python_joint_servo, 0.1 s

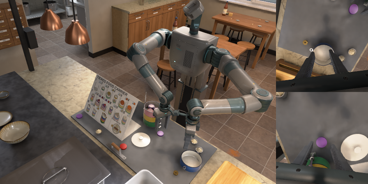R joints 98 -11 -123 85 -78 57 21, 522 153 73, 0 -1 -100, 94 -35 0, 61. L joints 87 57 -91 100 -93 87 -17, 602 380 180, 0 0 -100, -87 -50 0, 49. Torso joints 821. Base. Camera 1393 709 1102, -60 -54 -59, -69 72 4
right.servo_j([1.705, -0.184, -2.144, 1.488, -1.361, 0.999, 0.361])
right.gripper.move(0.061)
left.servo_j([1.522, 1.000, -1.587, 1.752, -1.615, 1.521, -0.295])
left.gripper.move(0.049)
torso.move(0.821)
base.move(0.000, 0.000, 0.000)

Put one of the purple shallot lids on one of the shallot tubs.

right.servo_j([1.685, -0.184, -2.147, 1.484, -1.382, 0.997, 0.369])
